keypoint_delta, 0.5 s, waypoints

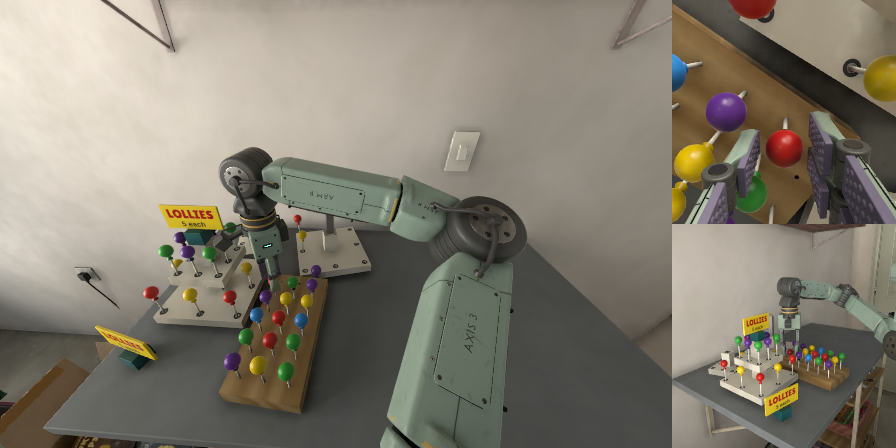R -143 375 358, 1 100 0, -45 0 89, 34. Base. Camera 471, 0 54 84, 100 0 0

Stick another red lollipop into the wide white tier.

R501502500492499514505499487 B500500500
